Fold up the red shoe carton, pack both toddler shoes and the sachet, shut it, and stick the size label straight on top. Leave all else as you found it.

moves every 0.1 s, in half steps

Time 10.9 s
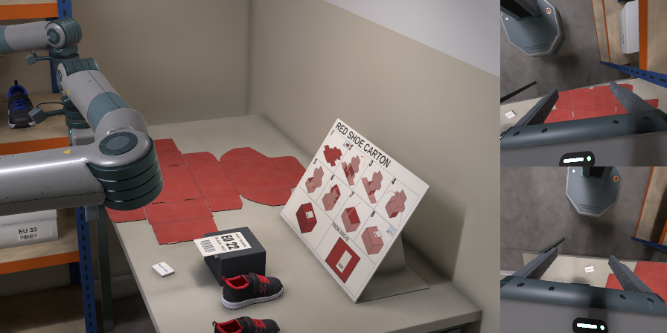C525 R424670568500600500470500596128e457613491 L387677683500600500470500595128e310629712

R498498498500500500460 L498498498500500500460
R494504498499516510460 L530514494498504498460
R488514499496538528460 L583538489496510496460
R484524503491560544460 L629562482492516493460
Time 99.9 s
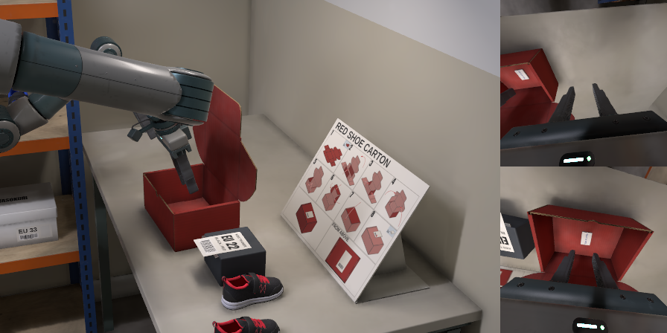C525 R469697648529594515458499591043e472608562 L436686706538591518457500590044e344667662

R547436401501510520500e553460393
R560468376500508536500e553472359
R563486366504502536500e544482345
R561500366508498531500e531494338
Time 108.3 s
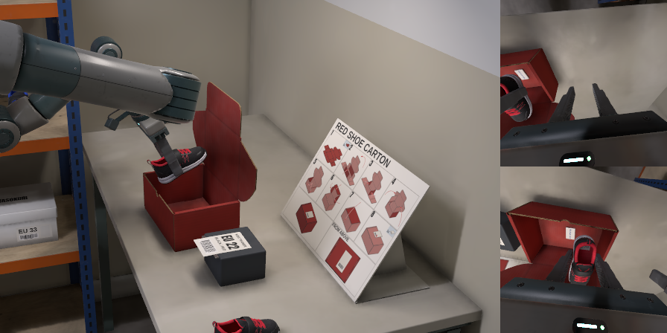C525 R458692661538591518457500590055e465611573 L437686706538591518457500590044e344667662

R500574496488502523500
R500608494484502533500
R502612496484500535500e465548516
R500604494486500531500e461544519
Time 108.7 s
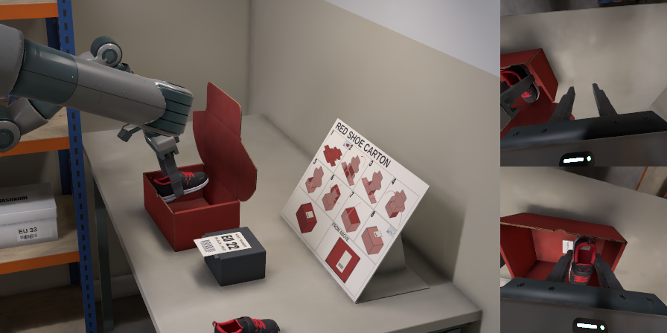C525 R458709660521597509458501591055e461618574 L437686706538591518457500590044e344667662

R498586496488500527500e460536525
R498566496491500521500
R498550496493500518500
R500528498
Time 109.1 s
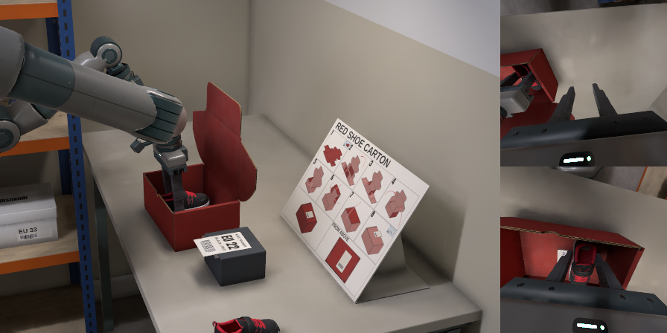C525 R458721660508600503458501591055e455623578 L437686706538591518457500590044e344667662

hold
R498502498
hold
hold
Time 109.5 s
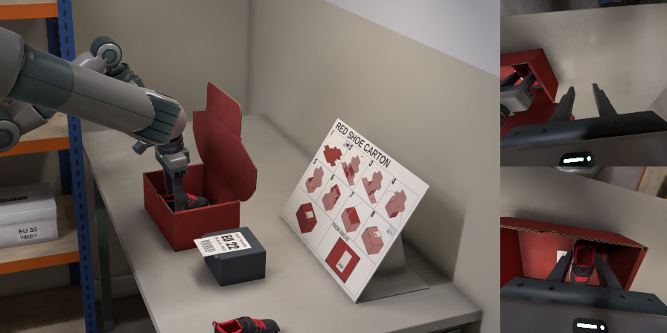C525 R458722660507600503458500591054e454624578 L437685706538591518457500590044e344667662

R498500498500500500516
R498496498
R498484498500500496500
R500468498505500490500
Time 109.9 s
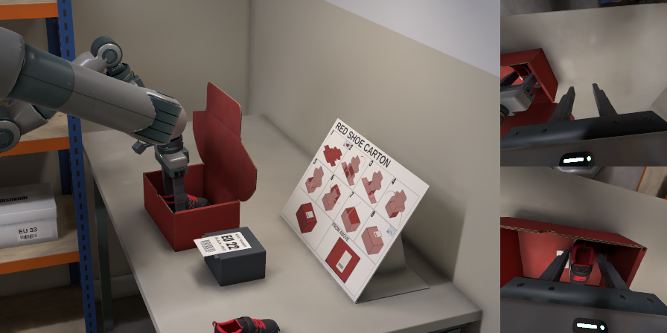C525 R458721660507600503458501591070e455624578 L437686706538591518457500590044e344667662

R500450496507500482500
R498434496512500475500
R498406496516500469500e541456479
R498384494518500465500e546444477
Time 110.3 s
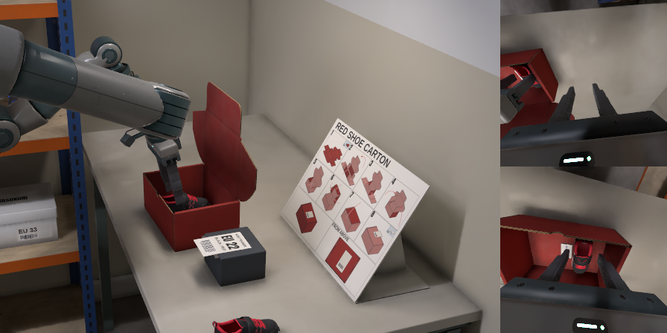C525 R458709660522597510458500591070e460620574 L437686706538591518457500590044e344667662

R508380472518502469500e553442463
R516396445515504479500
R530428408510506495500
R542454378508506507500e567478372
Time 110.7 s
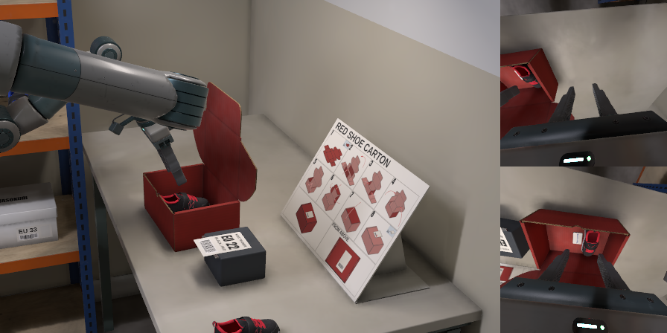C525 R460694653534593517459498591070e469611565 L436686706538591518457500590044e344667662

R547476359507506514500e564484348
R550486351507506516500e557482335
R550496349505506514500e545484331
R550502347503506512500e531486332
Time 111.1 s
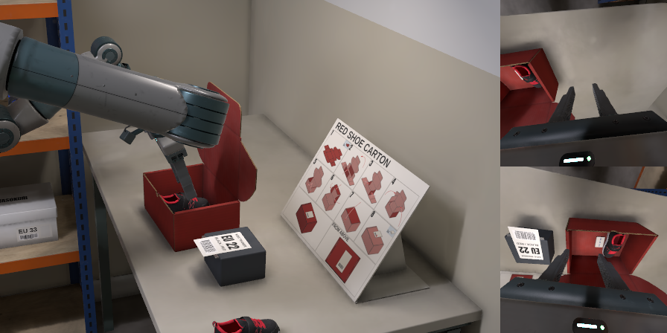C525 R470691626526594521463490592070e480608538 L437685706538591518457500590044e344667662

R552510349503504510500e519484335
R552516349
R552520349
R552522349
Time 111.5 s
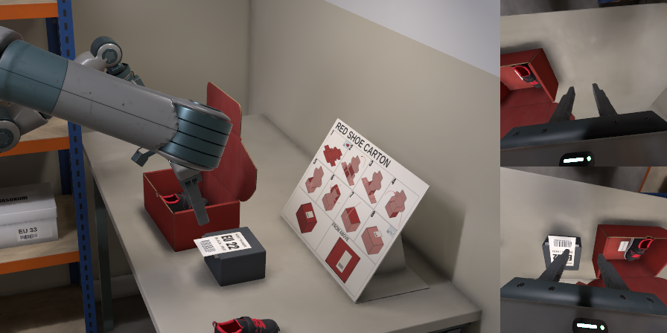C525 R478693601523595522465487593070e481606510 L437685706538591518457500590044e344667662

R550522349498498498500e481478360
R550522351496498494500e477472368
R550520351495496492500
R550518351495496492500
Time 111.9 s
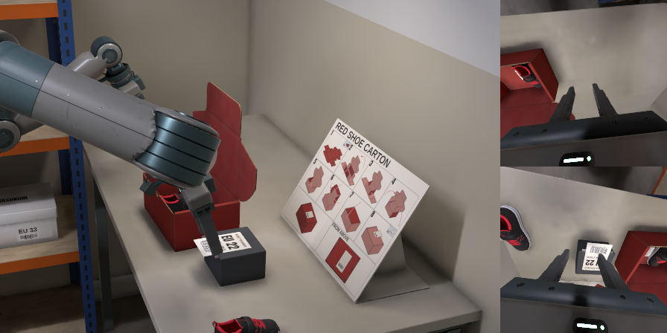C525 R486697578525595521463489592070e477602486 L437685706538591518457500590044e344667662

R548516349493494491500
R548514347493492489500
R548510347493490488500e449462392
R548506347493490486500e447456398
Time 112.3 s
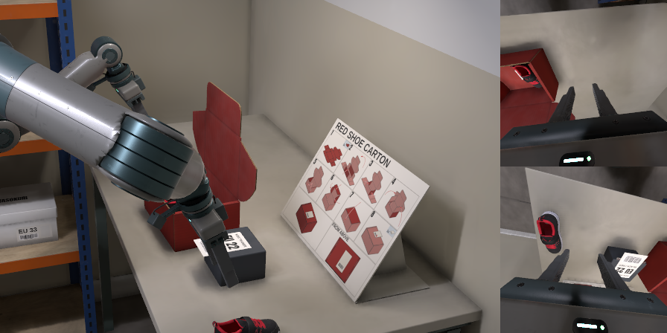C525 R496700549530594519458496591070e469596465 L437685705538591518457500590044e344667662

R546504347493490486500
R542504354491490487500
R527502398493492491500
R514500447
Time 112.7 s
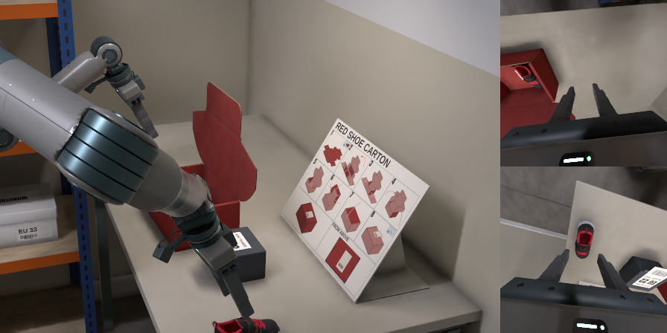C525 R502701528535592517453502588070e459590450 L437685705538591518457500590044e344667662

R503498486
hold
hold
hold
hold
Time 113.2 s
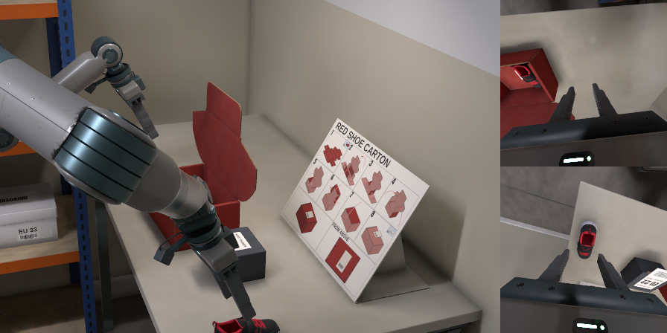C525 R503701527535592516453503588070e459589449 L437686706538591518457500590044e344667662

hold
R496496500
hold
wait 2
R496534504497504510518
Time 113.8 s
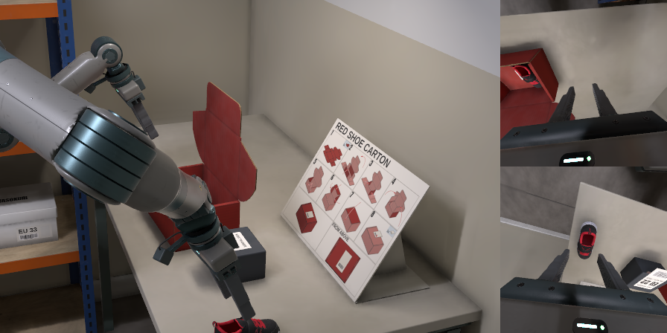C525 R502701526535592516453503588070e459589449 L437685706538591518457500590044e344667662

R494572506493506522500
R494600506486506537500
R496600504479504547500e563542602
R498580504479502547500
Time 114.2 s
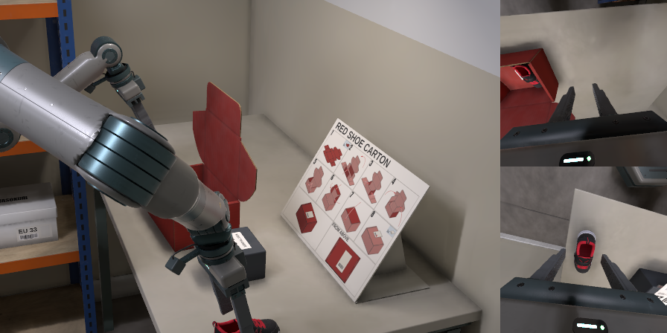C525 R502715527519598509455500589088e465595459 L437685706538591518457500590044e344667662

R498558504481500539500
R496532502488500525500
hold
hold
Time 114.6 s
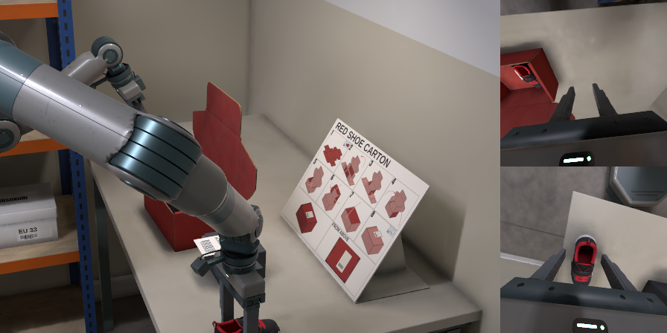C525 R502723527501600501455499589088e471599470 L437686706538591518457500590044e344667662

hold
hold
hold
hold
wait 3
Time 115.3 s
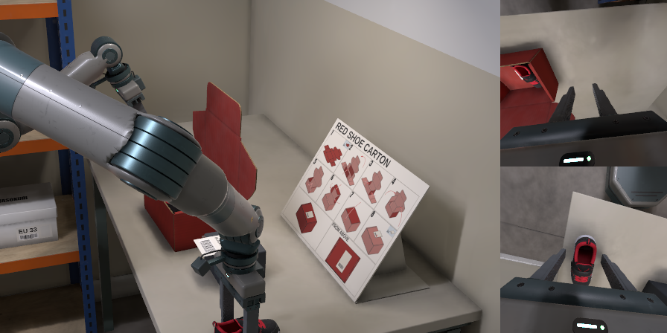C525 R502723527500600501455499589088e471599470 L437685706538591518457500590044e344667662

R498498502498500500460
R498498502498500500460
R498498502500500500460
R498496500500500500460
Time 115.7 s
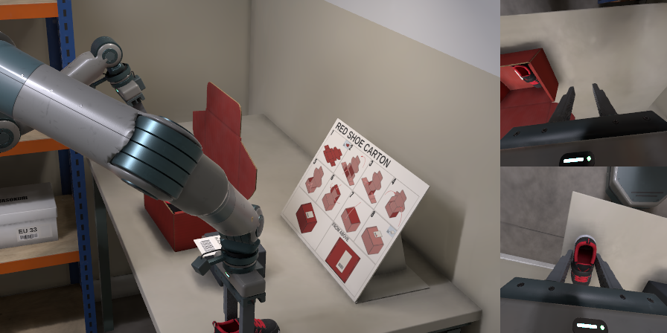C525 R502723528500600500455500589053e472599471 L437685706538591518457500590044e344667662

R498496500500500500490
R498496500500500500490
R498496500500500500490
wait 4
R498478502503500492500
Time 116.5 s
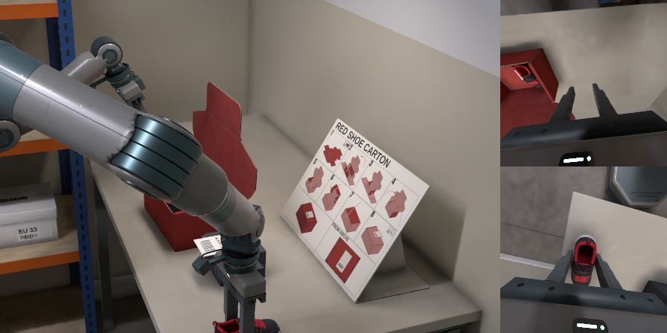C525 R502723527500600500455500589053e472599471 L437685706538591518457500590044e344667662

R498458500507500482500
R498438500516500467500
R494430502523500455500
R486434537521498459500
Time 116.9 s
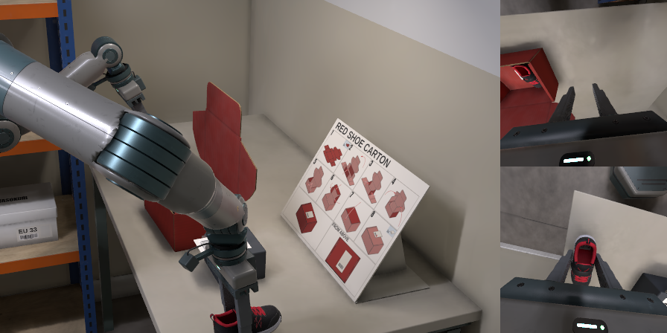C525 R502716527512599505455501589053e467594461 L437686706538591518457500590044e344667662

R474444585512496471500e505500508
R466452626501494484500e538518565
R461458644495494492500
R456456645492494493500
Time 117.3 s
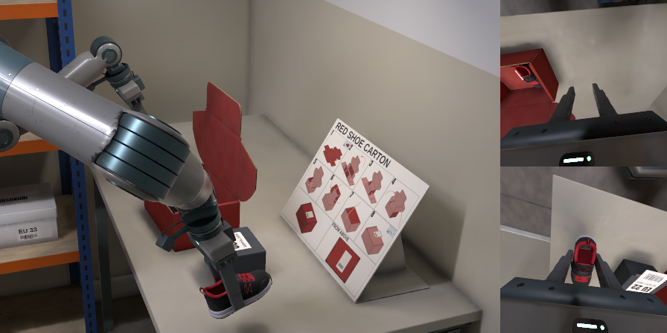C525 R498706544528595511453504588053e470596466 L437685706538591518457500590044e344667662

R451454643494494494500
R449454641494496494500e548524625
R451454643496498494500e545520635
R454460645498498496500e539518641
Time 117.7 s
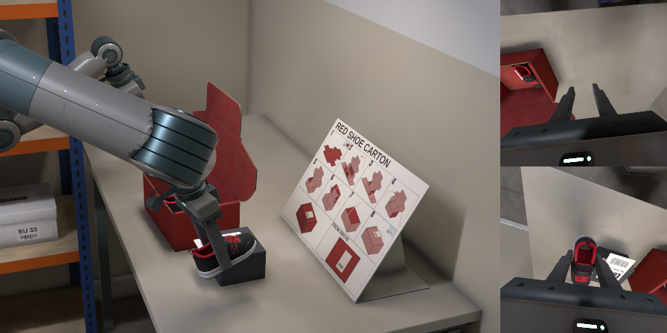C525 R490699568531595509451508587053e478600486 L437685705538591518457500590044e344667662

R458464648502498496500e529520640
R458464650506500498500e521516636
R456460647508500499500e515510631
R449458643510500501500e508510627
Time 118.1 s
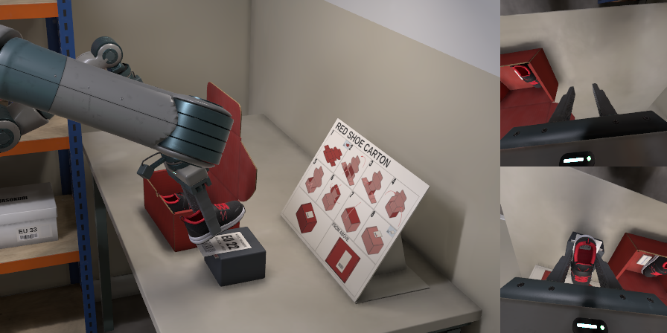C525 R484694593533594510451507587053e482603508 L437686706538591518457500590044e344667662

R445456641512500501500e500512624
R441464640512502499500e494514626
R441476642512504497500e483520633
R447502643512508493500e471532640
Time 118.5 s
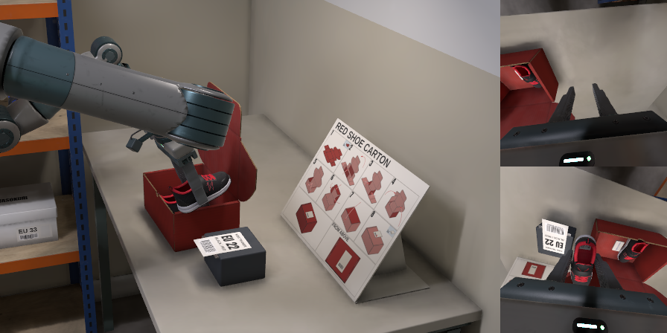C525 R475688617533593516452502588054e482605530 L437685706538591518457500590044e344667662

R457526641511510491500
R471530604509510491500
R484518559
hold
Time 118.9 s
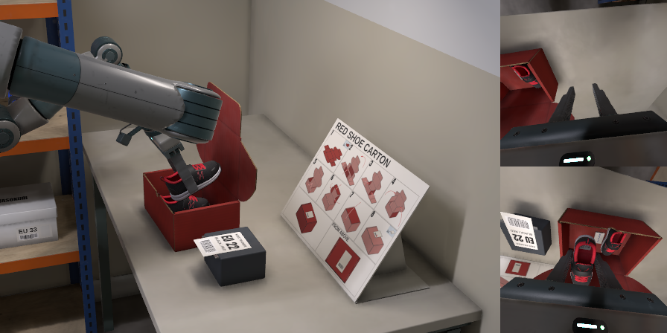C525 R469692637538591518457500590054e476611549 L437686706538591518457500590044e344667662

R500498500
hold
hold
hold
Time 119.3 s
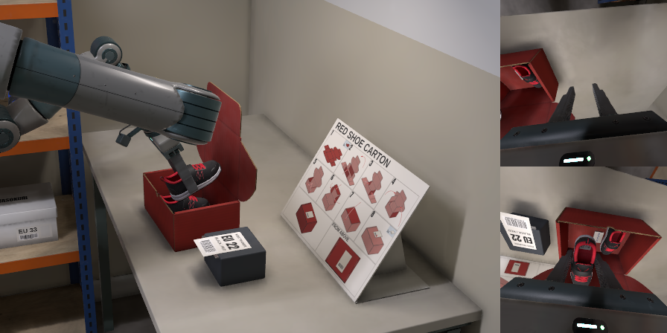C525 R469692637539590519457500590054e476611549 L437685706538591518457500590044e344667662

hold
R500498496
hold
hold
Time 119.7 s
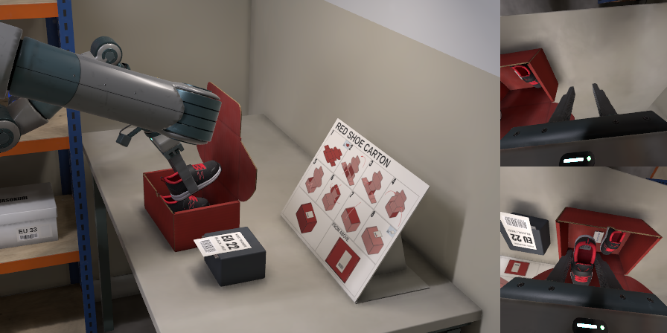C525 R469692637539590518457500590054e476611548 L437686706538591518457500590044e344667662

hold
hold
R498538498493500512500
R496576498488500525500
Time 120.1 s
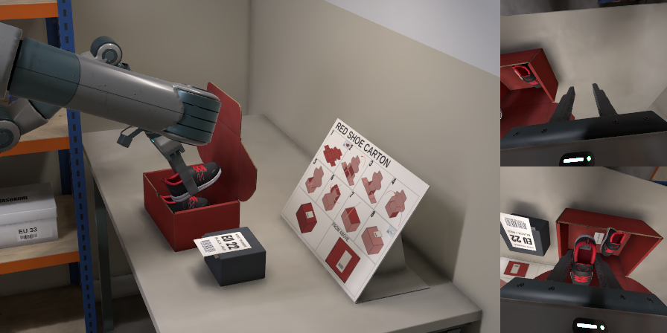C525 R469693637538591518457500590054e476612548 L437685706538591518457500590044e344667662

R498610498484500535500e479538517
R498614498484500537500
R498602498486500533500
R496588498486500527500
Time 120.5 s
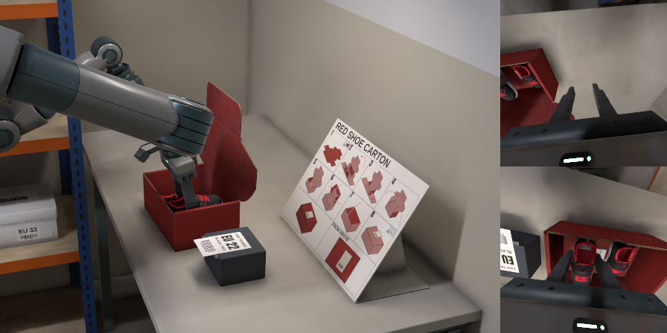C525 R469712637518598508457500590054e472619552 L437686706538591518457500590044e344667662

R498566498491500521500
R496550498493500516500
R498528498495500510500
hold
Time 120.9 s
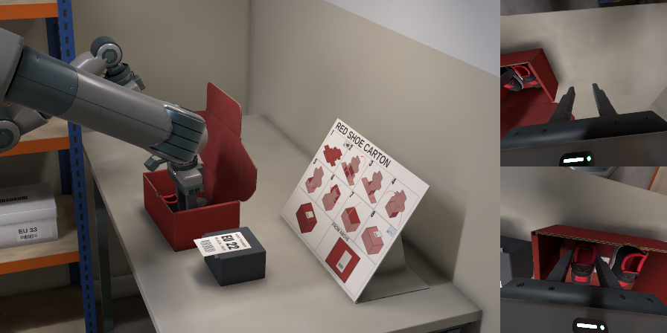C525 R469722636507600503457500591054e468623555 L437685706538591518457500590044e344667662

hold
hold
hold
hold
R500498498502500500516
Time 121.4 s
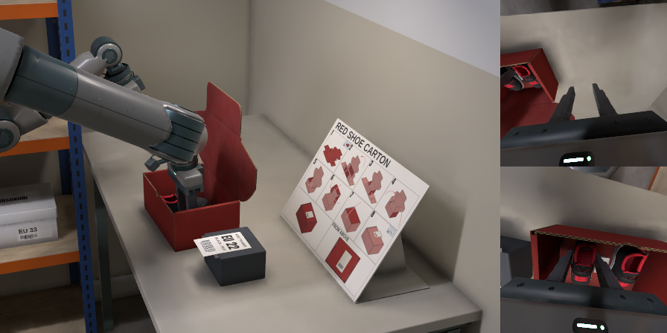C525 R469722637506600503457500590054e468624555 L437686706538591518457500590044e344667662

R500494498
R500484498502500496500
R498472498505500490500
R498454498507500482500e517478487
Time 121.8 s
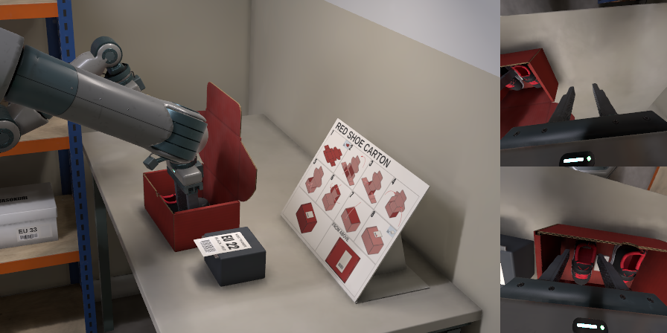C525 R469720637509599504457500590069e469623554 L437686706538591518457500590044e344667662

R496436498512500477500e523468481
R498408498514500471500e530458478
R500386498516502467500e530452478
R502372498516510473500e529448480
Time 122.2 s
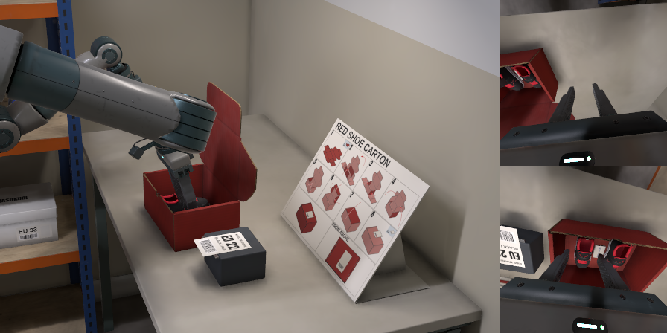C525 R469704636526596512458500591069e473617550 L437685706538591518457500590044e344667662

R506368496515522487500e527446482
R511378493511540513500
R515390489508552537500
R515394487508558555500
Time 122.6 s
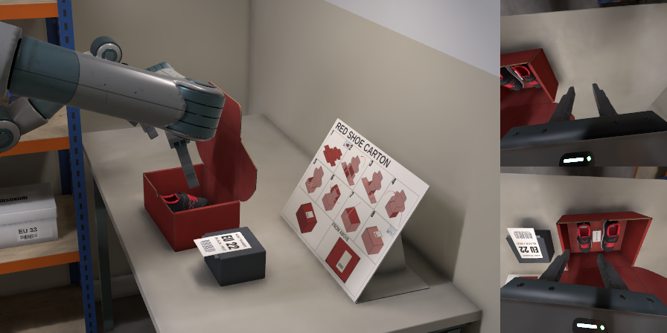C525 R471684635522597513480491598069e478608546 L437685706538591518457500590044e344667662

R515394483510556563500
R518390477516552567500e523472431
R524392472520548569500
R532404464525548570500
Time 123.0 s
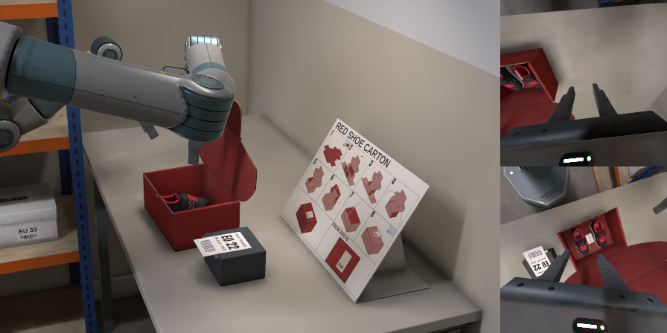C525 R475666632488597520516482597069e482603535 L437685706538591518457500590044e344667662

R539420458527546570500
R545442453529544570500
R547458453531544570500
R549472457533542570500
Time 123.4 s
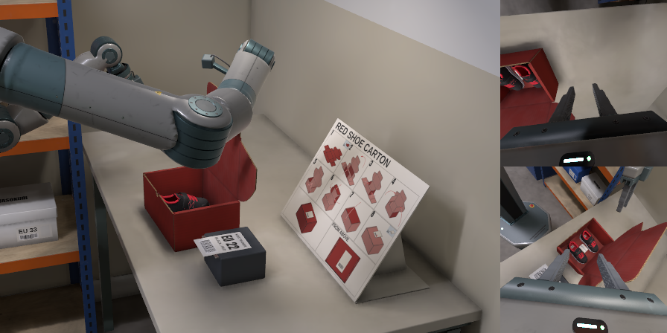C525 R482656624460581543549479585069e482607517 L437685706538591518457500590044e344667662

R550476467535540570500
R553474483540538569500
R554468498544538565500
R555462512548538563500
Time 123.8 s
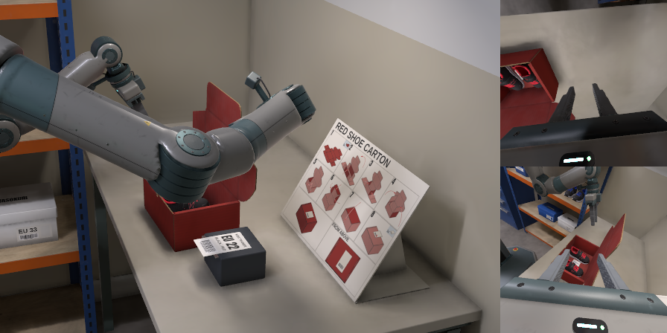C525 R492652621447548569573486567069e477617507 L437685706538591518457500590044e344667662

R557458520550536561500
R556456526552536562500
R554460526550536557500e460574527
R537474520535528540500e470554522
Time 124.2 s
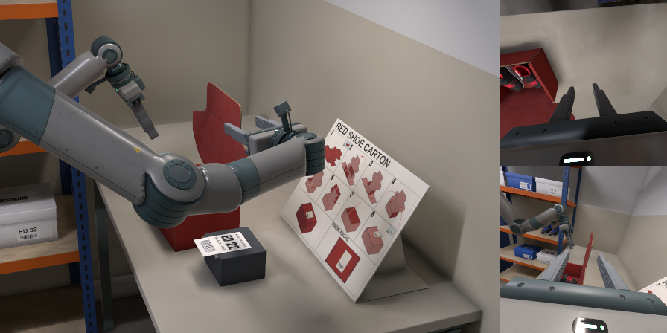C525 R501646625452512587587496549069e470630509 L437685706538591518457500590044e344667662

R519486511519516521500
R504492504
hold
hold
hold
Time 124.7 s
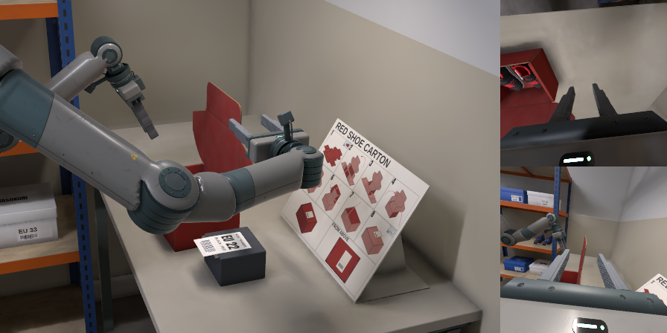C525 R503644626457500590590500543069e468634509 L437685706538591518457500590044e344667662

hold
R494496502
hold
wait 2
R484498529500500500475
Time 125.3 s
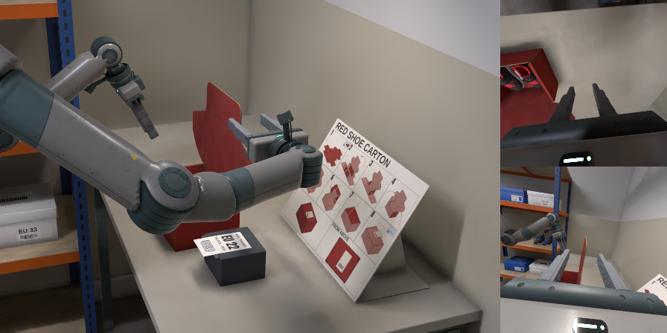C525 R503644626457500590590500543069e468634509 L437685706538591518457500590044e344667662

R472498560
R460496588
R460496590
R470498564
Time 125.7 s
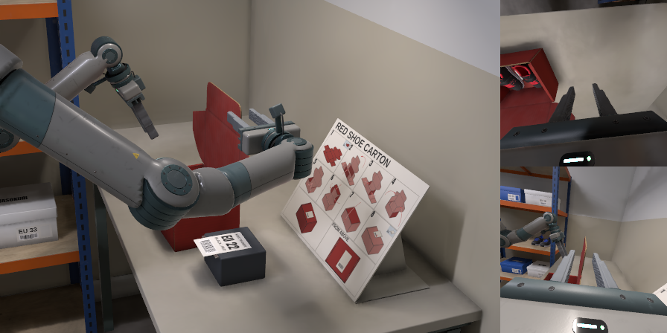C525 R499644638457500590590500543044e467636517 L437685706538591518457500590044e344667662

R482498533
hold
R498496498500500500500
hold
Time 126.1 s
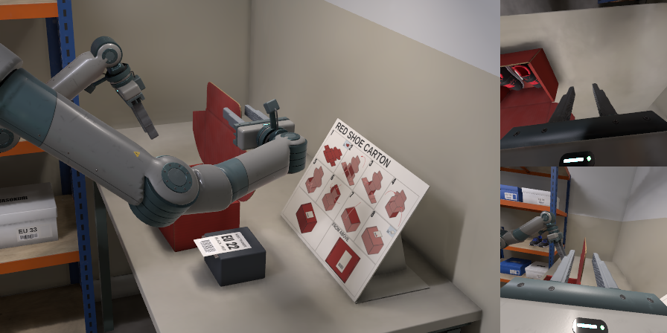C525 R497644642457500590590500543044e467636519 L437685706538591518457500590044e344667662

hold
R496498500500500500460
R496498500500500500460
R496498500500500500468
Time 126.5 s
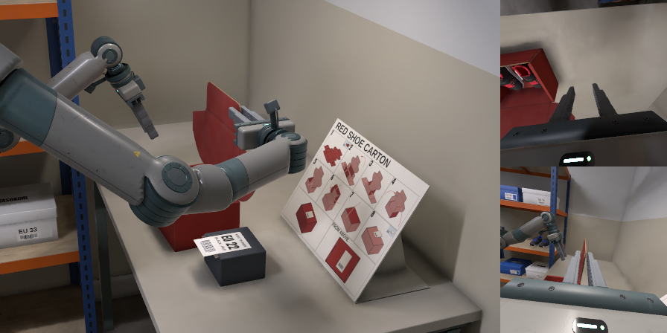C525 R497644642457500590590501543002e467636519 L437685706538591518457500590044e344667662

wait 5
R498498498
hold
hold
R473502484514500473500
R446508472526500444500
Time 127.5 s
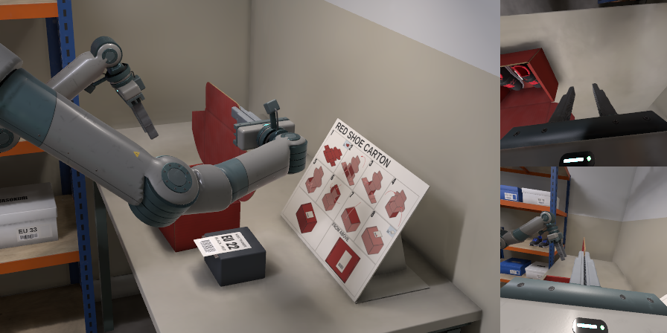C525 R496644642457500590590498543001e467637519 L437685706538591518457500590044e344667662

R428514463537500422500e464544444
R428522463540500414500e461546451
R442528470542498413500e462544469
R455534477542498413500e461544485
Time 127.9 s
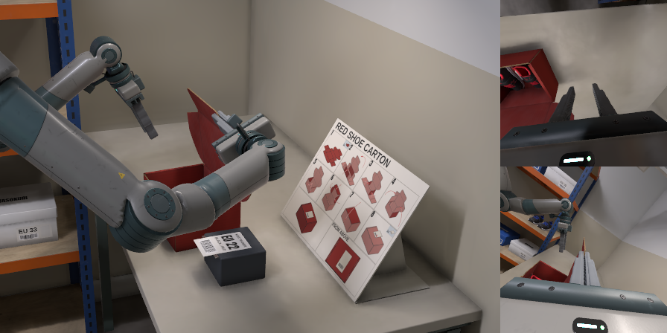C525 R485647636458500591578449537001e460644509 L436685705538591518457500590044e344667662

R467538484542498413500e462542498
R473542488542500415500e462540505
R477546490540500414500
R482548493540500414500
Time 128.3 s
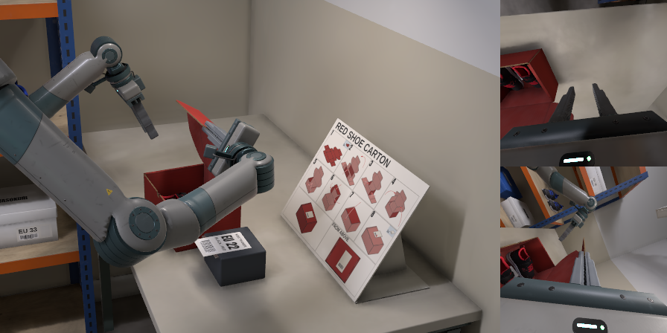C525 R480652634458500591542411519001e453651508 L437685706538591518457500590044e344667662

R488550495540500414500
R494550498540500414500
R502550502540500414500
R508550505540500414500 L498498500
